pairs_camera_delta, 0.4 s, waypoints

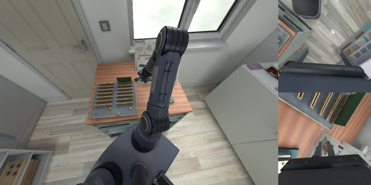R 20 -121 851, -21 14 97, -62 -79 -2, 16. L -608 240 387, 0 56 83, -69 60 -40, 110. Base. Head -46 56. Camera 756, 0 -56 -83

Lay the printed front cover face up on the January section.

R: position x=-112 y=-30 z=+1 rotation rx=-9.3 ry=+22.5 rz=+9.5 | L: position x=-1 y=+0 z=+0 rotation rx=+0.1 ry=+0.0 rz=+0.0 | base forward=+0 left=+0 turn_left=+0.0
